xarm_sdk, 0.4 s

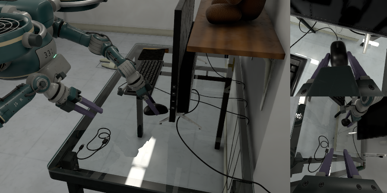R 355 -122 139, 54 45 -71, 79 0 61, 32. L 521 122 20, 47 18 -86, 37 -93 1, 57. Camera 720 -861 713, -20 82 -53, 97 24 -1
right.set_servo_cartesian([354.8, -121.7, 138.6, 139.4, -21.1, 107.1])
right.set_gripper_position(343)
left.set_servo_cartesian([521.1, 122.3, 20.3, 179.6, -30.2, 22.0])
left.set_gripper_position(606)

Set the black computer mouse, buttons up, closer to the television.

right.set_servo_cartesian([354.8, -121.8, 138.6, 139.4, -21.1, 107.1])
left.set_servo_cartesian([521.3, 122.2, 20.6, 179.8, -29.7, 21.9])
left.set_gripper_position(850)
